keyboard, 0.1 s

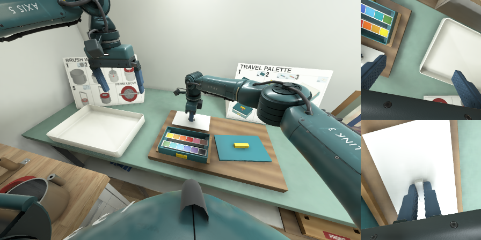R 59 426 470, 1 100 1, 25 -1 97, 11. L -186 193 358, 0 100 0, -100 0 8, 110. Base. Camera 480, 0 68 73, 100 0 0

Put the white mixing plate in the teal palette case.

R> r4 x11
